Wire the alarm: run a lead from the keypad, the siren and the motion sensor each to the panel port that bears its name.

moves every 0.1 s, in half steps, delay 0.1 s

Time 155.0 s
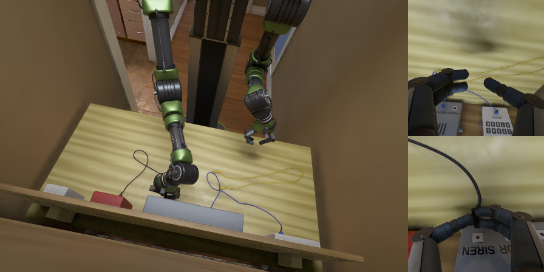C560 R481726306498599487599500485005t500487628i512507630m488511630e481663394 L580703359496597476598500481024t500521630i512480631m488480631e585675456

R497498479500512498500
R495498469500518498500
R495500467500516498500
R493498469
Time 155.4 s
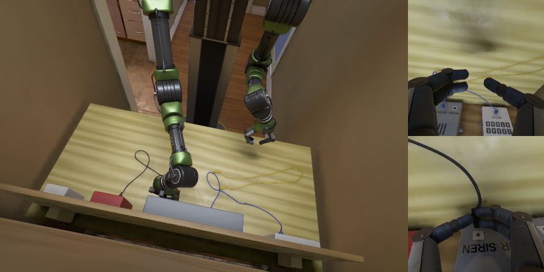C560 R481726304498599487598500481005t500487628i512507630m488511630e481660390 L580703359496597476598500481024t500521630i512480631m488480631e585675456

R494498473
R493496477
R495496477
R494494475
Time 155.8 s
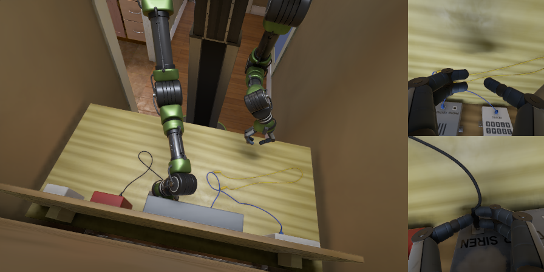C560 R480727299498599488597499475005t500487627i512507630m488511630e482655384 L580703359496597476598500481024t500521630i512480631m488480631e585675456

R494494475
R493494477
hold
hold
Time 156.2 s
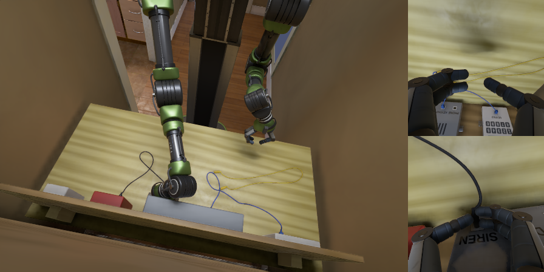C560 R480726297498599488597499475005t500487627i512507630m488511630e482652381 L580703360496597476598500481024t500521630i512480631m488480631e585675456

hold
hold
R497494493t500506497i500495497m500495497
R500494502t500500499i500502499m500500499
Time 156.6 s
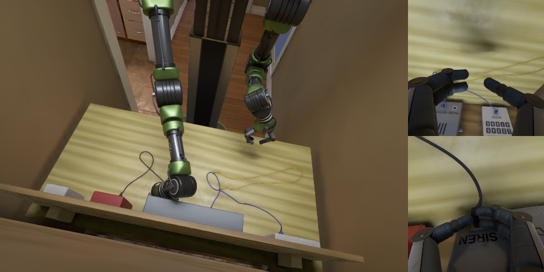C560 R480726297498599488597499476005t500487627i512507630m488511630e482652381 L580703360496597476598500481024t500521630i512480631m488480631e585675455

R499496504t500494502i500510500m500507500
Rt500492502i500512500m500508500
Rt500492503i500512501m500509501
R502494502t500496501i500506500m500509501
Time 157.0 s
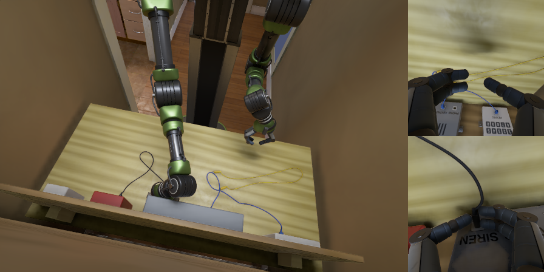C560 R480726297498599487597499475011t500485628i512512630m488513630e482654383 L580703359496597476598500481024t500521630i512480631m488480631e585675455

Ri500502500m500509501
Rm500507501
Rm500505501
hold
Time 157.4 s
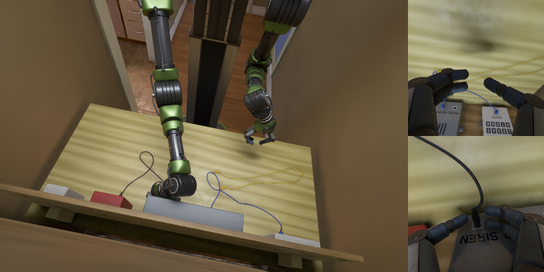C560 R480726297498599487597499475025t500479630i512520630m488521630e482654383 L580703359496597476598500481024t500521630i512480631m488480631e585675456

Rm500502501
hold
R500496502m500501501
R501490504m500500501 L494502499500506500500
R501482506 L487506494500514498500
R502466512m500499501 L472514486502528498500
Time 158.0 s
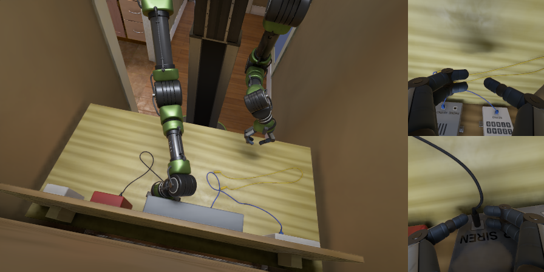C560 R480725297498599487597499475025t500479630i512520630m488522631e482654383 L580703359495597476598500480024t500521630i512480631m488480631e585675456

R502448527m500499500 L459520478503540496500
R501434563m500498499 L444528471503556496500
R495428602498500500500 L432532465503566496500
R475438636498498502500 L425536462503574496500
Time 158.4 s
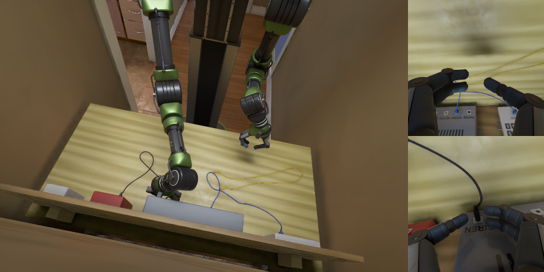C560 R480718302498599487597499475024t500479630i512520630m488521631e481658388 L573707355492598479591498458024t500521630i512480631m488480631e586676454

R452454655496498501500m500499500 L421538460503576496500
R433468662496496501500 L421538458503578494500
R423476662496496501500 L422540456503578494500
R419478662495496503500 L422540456503578494500
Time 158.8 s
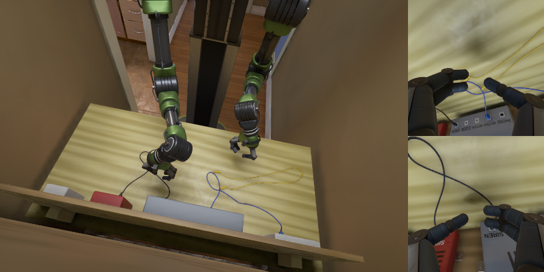C560 R473710325498599484597499477024t500479630i512520630m488520631e477672410 L561713349488598486566498425024t500521630i512480631m488480631e586677449

R419480662495496503500 L422540456505578497500
R419480664495496503500 L422542456505578497500
R419480664495496503500 L423544458503576496500
R419480662495496503500 L435550464503566496500
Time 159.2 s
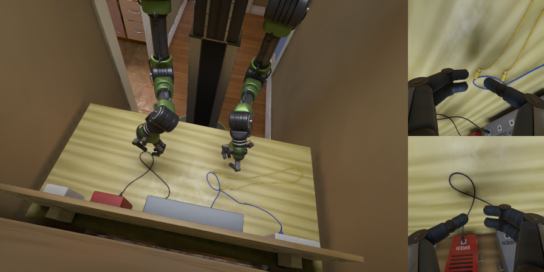C560 R460707350497598481598499479024t500479630i512520630m488520631e471679435 L548720342486599495529499404024t500521630i512480631m488480631e583679441

R419480658493496503500 L448554472500552498500
R425480646 L468548483500532500500
R436482632496498501500 L483536493500516500500
R452486600 L494522499
